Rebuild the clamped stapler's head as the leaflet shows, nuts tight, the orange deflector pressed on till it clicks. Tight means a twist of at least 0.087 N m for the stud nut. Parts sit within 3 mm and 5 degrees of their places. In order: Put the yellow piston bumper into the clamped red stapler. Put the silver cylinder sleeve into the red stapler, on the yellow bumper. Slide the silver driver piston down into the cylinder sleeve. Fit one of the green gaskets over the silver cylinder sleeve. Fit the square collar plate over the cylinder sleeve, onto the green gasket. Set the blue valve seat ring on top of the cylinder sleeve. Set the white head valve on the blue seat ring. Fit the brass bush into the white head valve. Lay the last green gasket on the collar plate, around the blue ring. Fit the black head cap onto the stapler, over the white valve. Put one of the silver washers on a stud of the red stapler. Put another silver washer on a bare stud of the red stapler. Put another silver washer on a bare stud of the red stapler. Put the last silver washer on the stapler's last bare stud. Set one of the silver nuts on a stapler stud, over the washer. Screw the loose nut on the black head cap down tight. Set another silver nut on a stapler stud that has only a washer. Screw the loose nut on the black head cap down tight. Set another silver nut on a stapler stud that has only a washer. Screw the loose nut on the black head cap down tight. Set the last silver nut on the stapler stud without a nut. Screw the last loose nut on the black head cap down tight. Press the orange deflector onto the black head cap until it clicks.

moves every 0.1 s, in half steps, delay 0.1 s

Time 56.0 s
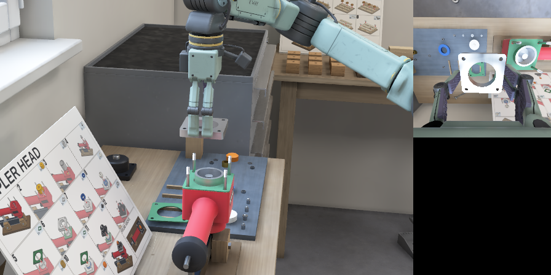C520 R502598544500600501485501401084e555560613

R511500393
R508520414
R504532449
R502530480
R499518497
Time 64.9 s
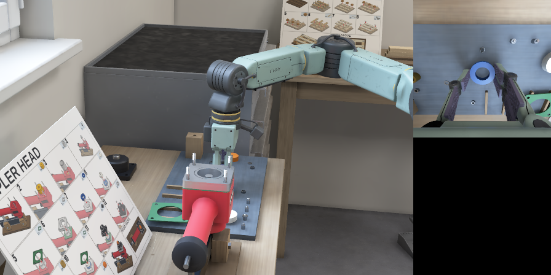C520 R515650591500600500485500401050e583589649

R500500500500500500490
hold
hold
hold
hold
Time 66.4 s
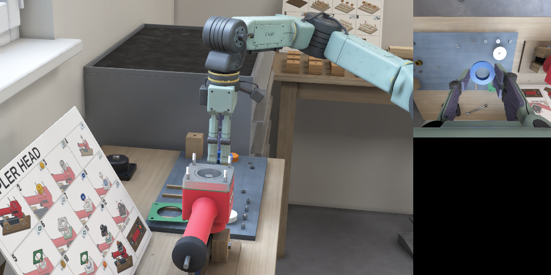C520 R511620567500600500485500401049e570573638

R487430395
R487434391
R486438388
R486446388
R486462393
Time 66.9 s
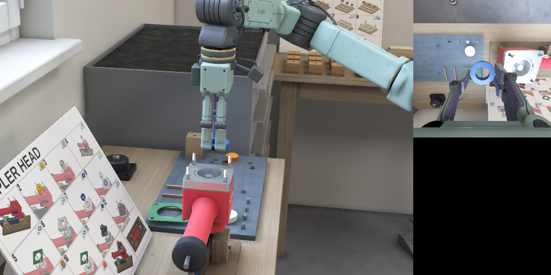C520 R508603540500600500485500401049e556562616

R487480398
R490508422
R494532450
R497538477
R498534492
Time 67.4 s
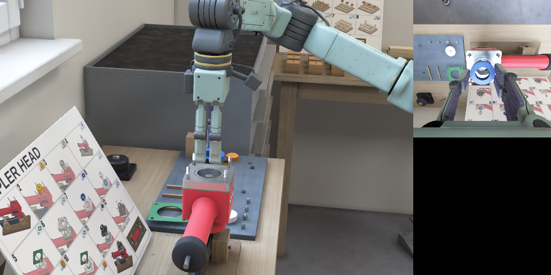C520 R505603519500600500485500401049e547560597

R499518502
hold
R500500500
hold
hold
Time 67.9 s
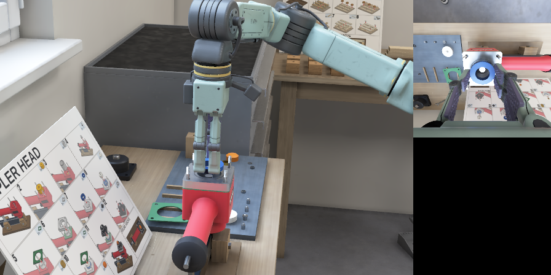C520 R505606519500600500485500401049e547562597

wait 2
R502502501
hold
R500504500
R500506500
R500510500
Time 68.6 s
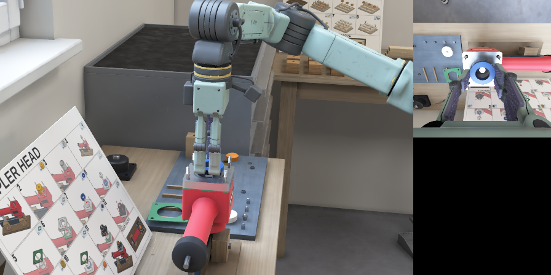C520 R505607519500600500485500401049e547562597

R499510502
R499508502
R500508500
R500506500
R500500500
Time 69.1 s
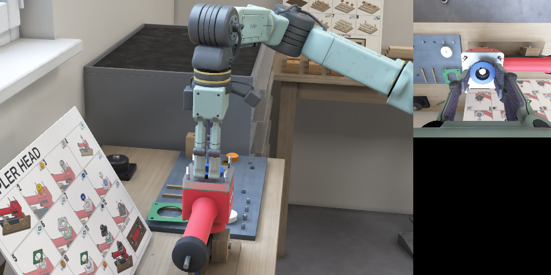C520 R505609519500600500485500401049e546563598

hold
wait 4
R500500500500500500510
hold
hold
hold
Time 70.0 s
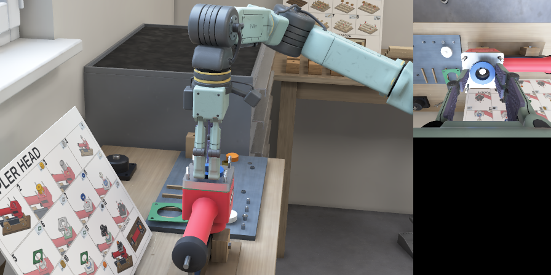C520 R505609519500600500485500401058e546563598

hold
hold
R500486500
R500470500
R501448505
R505438515500500500497
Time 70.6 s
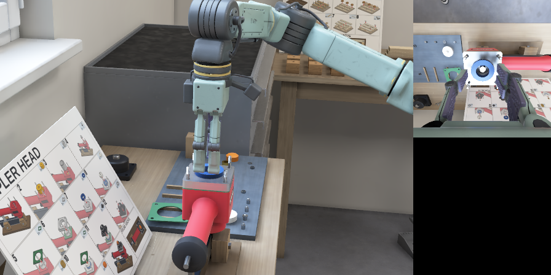C520 R505604519500600500485500401059e547562597

R510446538
R517472563
R521512588
R525548597
R525578597
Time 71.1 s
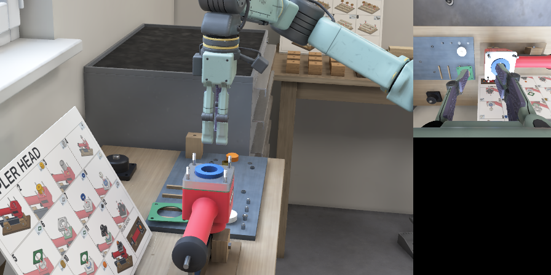C520 R509598534499600500485500401056e552559607

R523594585
R520610569
R516614553
R511612537
R506598522
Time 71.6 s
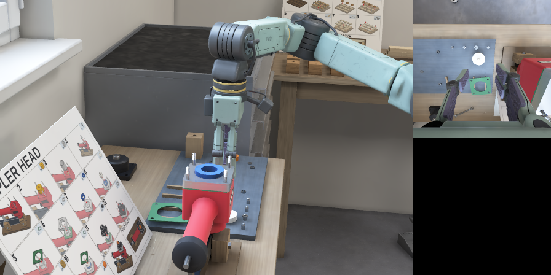C520 R514625553500600500485500401056e561572628

R503572511
R501544505
R500518500
hold
hold
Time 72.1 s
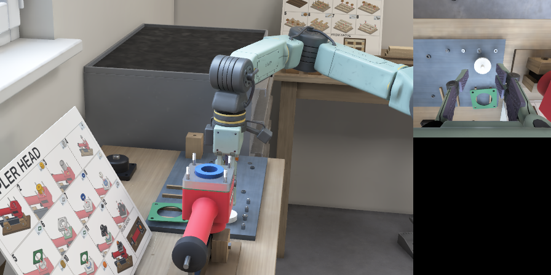C520 R515638555500600500485500401056e562581632

R500500500
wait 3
R503512499
R503524499
R503536499
R501540498
R501538498
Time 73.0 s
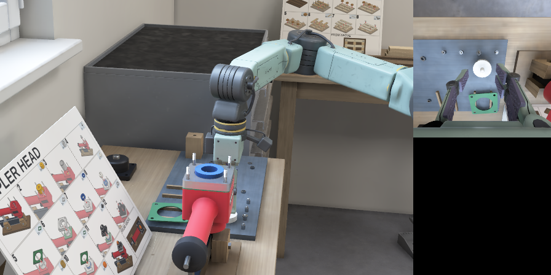C520 R515644555500600500485500401056e562583632

R500530500
R500516500
hold
hold
R500500500500498500479
hold
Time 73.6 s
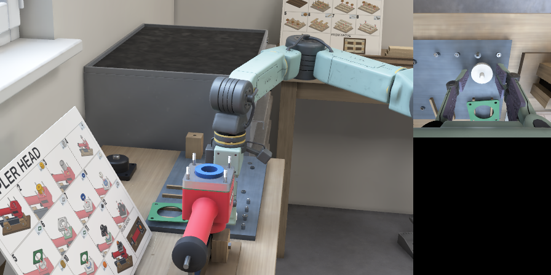C520 R515649555500600500485500401056e561586632

hold
hold
hold
hold
hold
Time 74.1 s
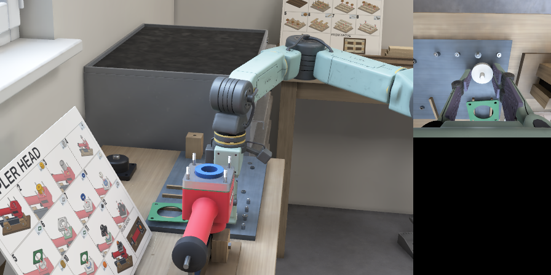C520 R515649555500600500485500401043e561586632

hold
R500500500500502500490
hold
R500500500500500500500
hold
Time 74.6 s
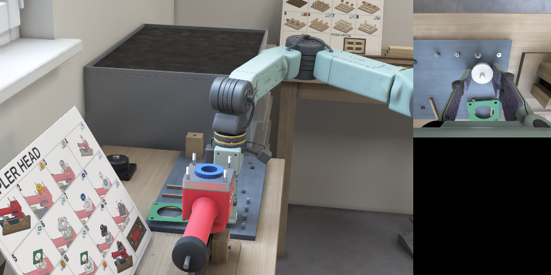C520 R515649555500600500485500401042e561586632

hold
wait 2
R500492500
R500480500
R500448500
R499414497
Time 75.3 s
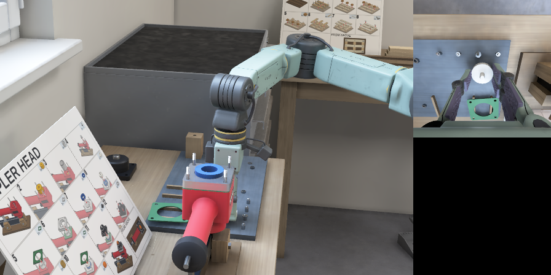C520 R515646555500600500485500401042e562585632

R496388491
R496382484
R493380473
R490382462
R484392444
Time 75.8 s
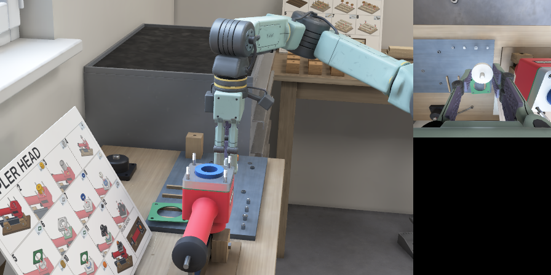C520 R514617550500600500485500401042e561571628

R479402425
R475430407
R471456395
R470494400
R476520414
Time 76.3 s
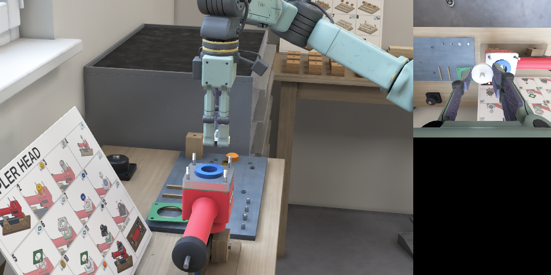C520 R508598529501600500485500401042e552560607

R484532447
R493530475
R497520494
hold
hold
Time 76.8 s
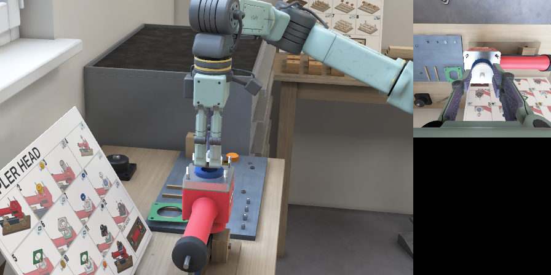C520 R505603519500600500485500401042e547562597

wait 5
R499502502
R499506502
R500508500
R500508500
R500508500
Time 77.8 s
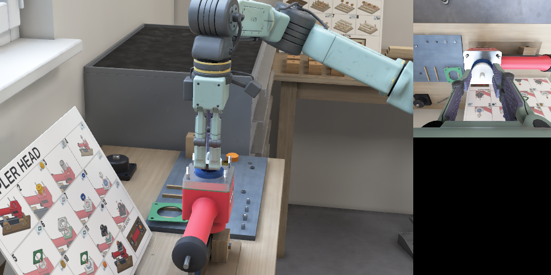C520 R505605519500600500485500401042e546562597

R500510500
R500510500
R500506500
R500500500
hold
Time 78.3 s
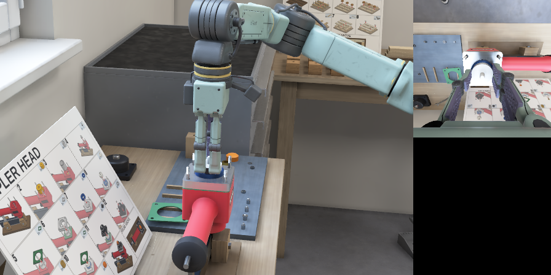C520 R505606519500600500485500401042e546563597

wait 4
R500500500500500500510
R500500500500500500509
hold
hold
hold
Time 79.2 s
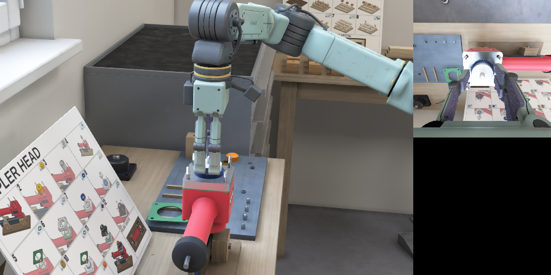C520 R505606519500600500485500401051e546563597

hold
R500488500
R500472500
R501454505
R503448518500502500500
R504456549500506500500
R507474580500508500481
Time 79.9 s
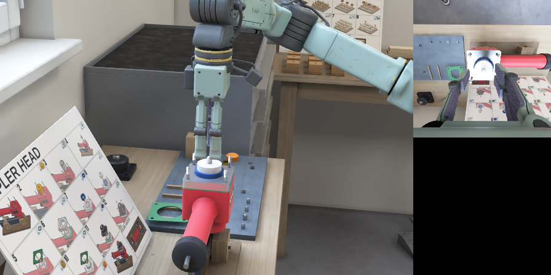C520 R505598521500600500485500401051e548559597

R509496604501516498500
R511514617501522498500
R513526618500528500500
R513532614500532500500
R511536613501536498500
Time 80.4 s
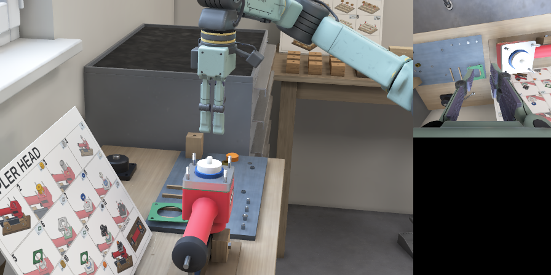C520 R508598546499600500469500405032e558560618

R510540610501538498500
R511542605501538498500
R512542604501538498500
R510544603500540500500e564516558
R509546604500540500500
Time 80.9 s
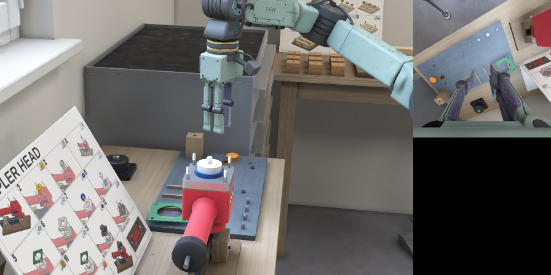C520 R511608575500600500440500420032e573566637

R510548603500538500500
R510552603501538498500
R511554601501536498500
R511560605500534500500
R511562601500528500500
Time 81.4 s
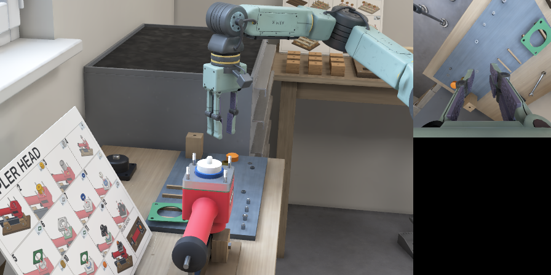C520 R514621602500600500416500446032e590572650

R511566601502524501500
R508568590502516501500
R507562571502510501500
R506550545
R503534523
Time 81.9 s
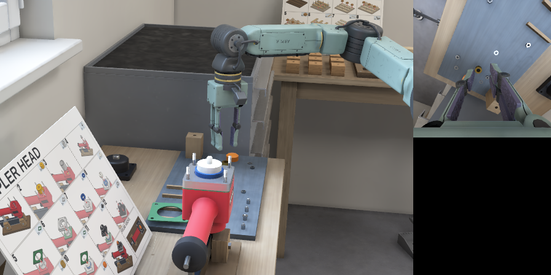C520 R517638625500600500407500463032e602581656

R500518507
R499506502500500500500
hold
hold
hold
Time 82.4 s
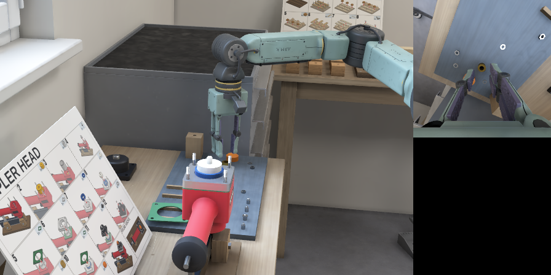C520 R517643628500600500407500463032e603583657

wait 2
R501512498
R503526499
R503534499
R503532499
R501520498
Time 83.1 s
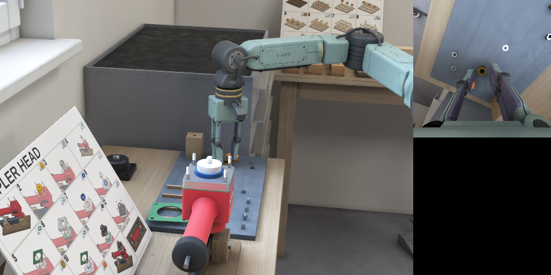C520 R517648628500600500407500463032e603585657

hold
hold
R500500500500500500479
hold
hold
hold
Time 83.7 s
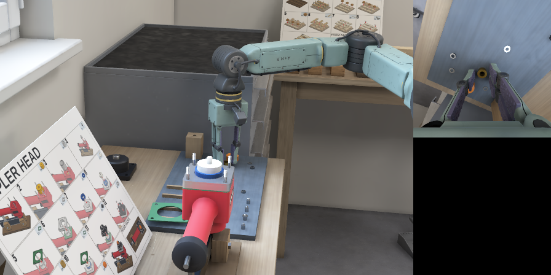C520 R517649628500600500407500463026e603587657

hold
hold
hold
hold
R500500500500500500490
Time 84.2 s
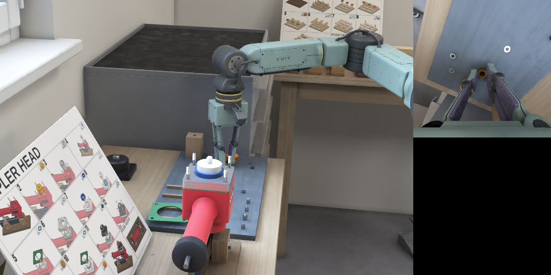C520 R517649628500600500407500463018e603587657

hold
hold
hold
hold
R500486500
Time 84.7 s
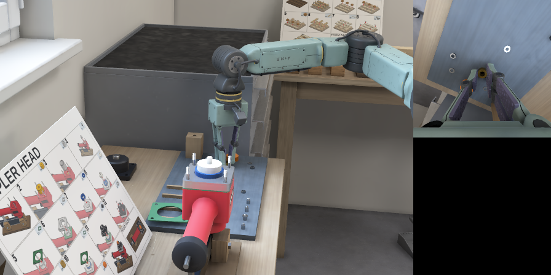C520 R517649628500600500407500463017e603587657

R500470496
R498446480500498500500
R495428458500494500500
R492418433501488498500
R491418412501480498500
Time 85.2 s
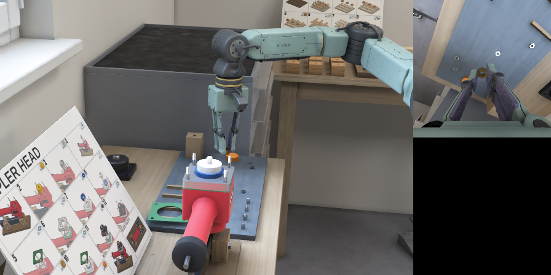C520 R517637622500600500408500461017e601581656

R489424399500474500500
R488432396498470499500
R488438394498464499500
R488444394498462499500
R490448393500460500500
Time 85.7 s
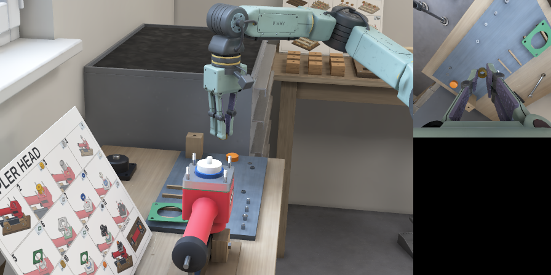C520 R514619596500600500422500438017e588571649

R490450393500460500500
R488454394500460500500
R488456394498460499500
R488458389497460501500
R489458387499460502500
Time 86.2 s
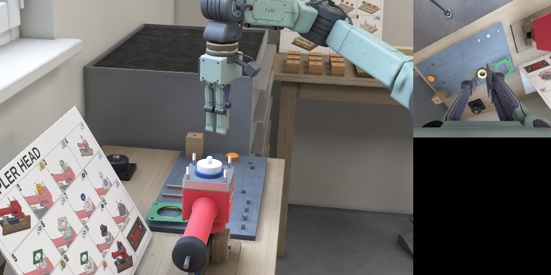C520 R510606568501600500449501414017e571565635

R489462387500464500500
R488466385500466500500
R487470382499470502500
R487474379499474502500
R487484386499482502500
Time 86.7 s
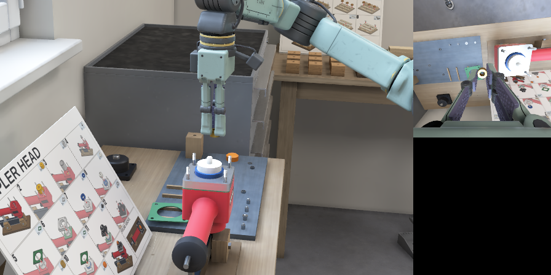C520 R507597538500600500478500403017e555560613

R489498403499490502500
R492510433499494502500
R497518466
R497514489
hold
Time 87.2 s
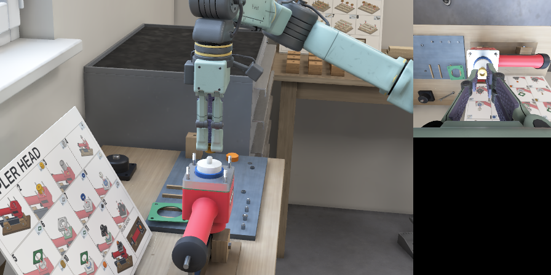C520 R505598519500600500486500401017e547559596

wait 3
R500500500
hold
hold
R500502500
hold
R500506500
R500508500
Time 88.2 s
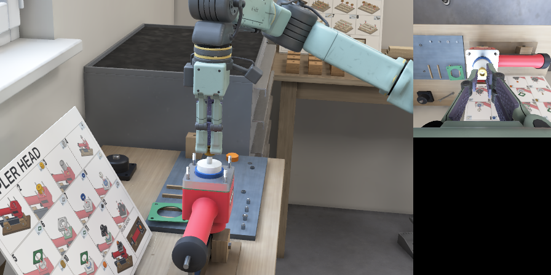C520 R505598519500600500485500401017e547560596

R500510500
R500508500
R500508500
R500508500
R500510500
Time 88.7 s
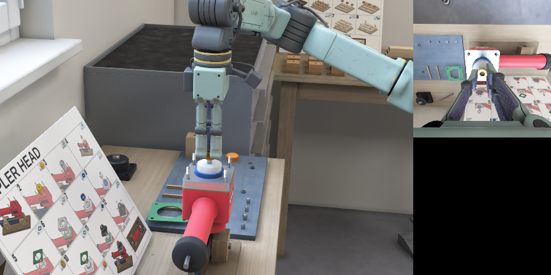C520 R505600519500600500485500401017e547561596

R500510500
R500510500
R500508500
R500506500
R500500500
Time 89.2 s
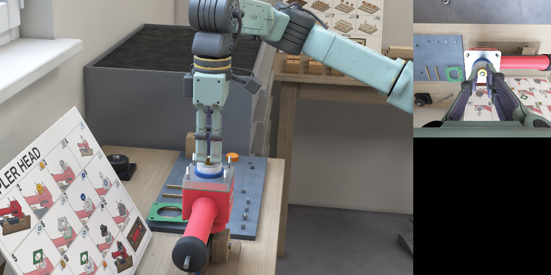C520 R505603519500600500485500401017e546562597

hold
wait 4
R500500500500500500510
hold
hold
hold
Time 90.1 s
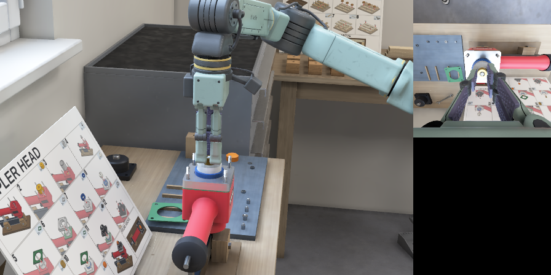C520 R505603519500600500485500401024e546562597

hold
hold
R500490500
R498476503
R491460516
R481450537500500500540
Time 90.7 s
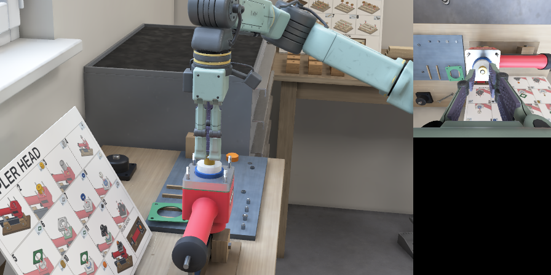C520 R504600520500600500485500401028e547561596

R465460568500498500540
R454482591500498500540
R449516600500496500540
R448544597500496500540
R456570583500494500540
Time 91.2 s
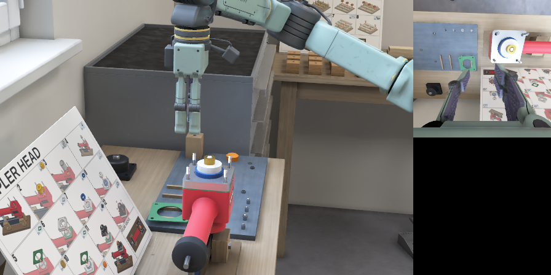C520 R495596540500600500487500401056e550560604

R463588571502494501535
R472602556502494501500
R477610544
R484616532500496500500
R489616524500496500500
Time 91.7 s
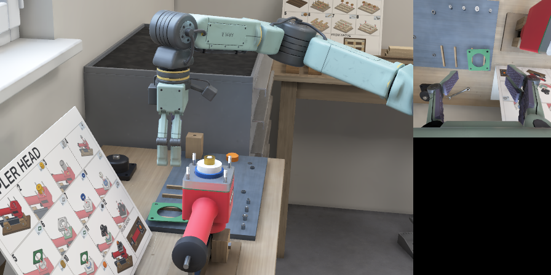C520 R486620555500600500492500400095e551573616

R493604512
R497586505
R499558502
R501538503
R500518500500498500500
